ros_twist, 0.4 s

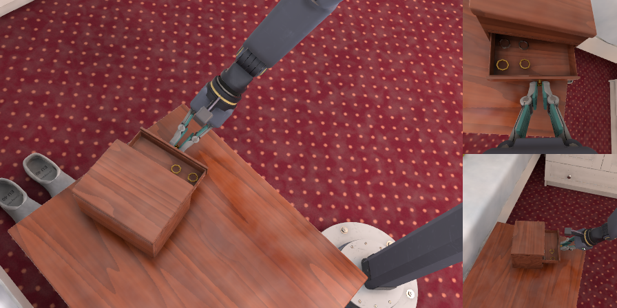R 574 -157 553, 52 36 -77, 80 -51 31, 9. Camera 579 263 1315, -12 -46 -88, -99 1 14

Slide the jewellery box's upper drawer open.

twist: {linear: {x: -0.019, y: -0.031, z: 0.000}, angular: {x: 0.00, y: 0.00, z: 0.00}}
gripper: {position: 0.000}
